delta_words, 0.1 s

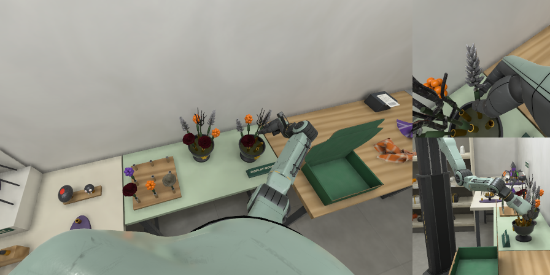R 287 762 619, -65 73 22, 55 25 80, 2, tips 20 41 150, 21 70 151, 8 53 78, -14 51 69. Base. Head 33 53. Camera 936, 0 80 60, 100 0 0

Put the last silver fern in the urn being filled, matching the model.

R right 16 up 15 near 7 open 4t500496499i499505499m500500501r500500501 B500500500
